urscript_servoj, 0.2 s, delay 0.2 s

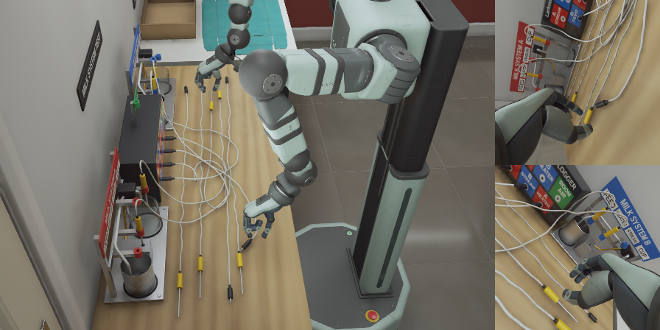R joints 119 33 7 119 5 37 -29, 458 -280 85, -1 -2 -100, 100 -4 -1, 21, tips 12 22 104, 20 56 105, 5 56 105, -8 34 55. L joints 109 16 -12 134 -14 66 -40, 351 315 65, 3 33 -94, -99 10 0, 12, tips 13 -22 104, 13 -57 106, 5 -37 63, -8 -34 56. Torso joints 833. Base. Camera 437 1113 1039, -6 -73 -68, -100 7 1
servoj([2.0698, 0.5697, 0.1153, 2.0742, 0.0898, 0.6447, -0.5062]) # right
rq_move(188) # right
set_thumb([0.012, 0.022, 0.104]) # right
set_index([0.020, 0.056, 0.105]) # right
set_middle([0.005, 0.056, 0.105]) # right
set_ring([-0.008, 0.034, 0.055]) # right
servoj([1.9103, 0.2867, -0.2084, 2.3439, -0.2463, 1.1564, -0.7058]) # left
rq_move(218) # left
set_thumb([0.013, -0.022, 0.104]) # left
set_index([0.013, -0.057, 0.106]) # left
set_middle([0.005, -0.037, 0.063]) # left
set_ring([-0.008, -0.034, 0.056]) # left
set_torso([0.833])
set_base([0.000, 0.000, 0.0000])

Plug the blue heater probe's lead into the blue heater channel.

servoj([2.0686, 0.5690, 0.1162, 2.0741, 0.0905, 0.6459, -0.5053]) # right
set_thumb([0.013, 0.022, 0.104]) # right
servoj([1.7351, 0.2076, -0.4568, 2.2570, -1.0697, 1.0673, -1.3788]) # left
set_thumb([0.013, -0.023, 0.104]) # left
set_index([0.013, -0.057, 0.105]) # left
set_ring([-0.008, -0.034, 0.055]) # left
set_base([0.000, 0.000, -0.0001])
